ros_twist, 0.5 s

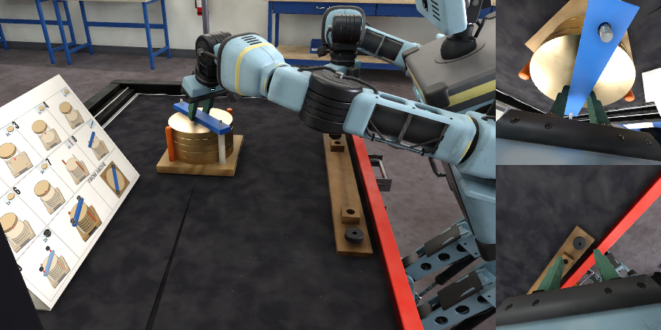R 360 -120 118, 0 -2 -100, -58 -82 2, 56. L 721 29 129, 35 -29 -89, 65 76 0, 34. Base. Camera 409 950 528, 17 -85 -50, -98 -19 -1

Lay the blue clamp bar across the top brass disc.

right_twist: {linear: {x: 0.000, y: -0.001, z: -0.012}, angular: {x: 0.00, y: 0.00, z: 0.16}}
right_gripper: {position: 0.056}
left_twist: {linear: {x: 0.000, y: 0.000, z: -0.004}, angular: {x: 0.00, y: -0.01, z: 0.00}}
left_gripper: {position: 0.054}
cmd_vel: {linear: {x: 0.000, y: 0.000}, angular: {z: 0.000}}
